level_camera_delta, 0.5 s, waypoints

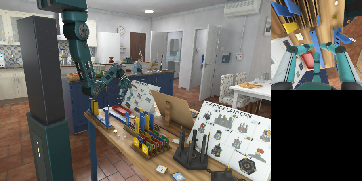R -75 375 1177, -1 100 0, -99 -1 11, 26, tips 0 -21 153, 18 11 152, -18 11 152. Base. Camera 589, 0 25 97, 100 -2 0

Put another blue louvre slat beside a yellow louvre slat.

R620511441500532499501t500500500i500500500m500500500 B500500500
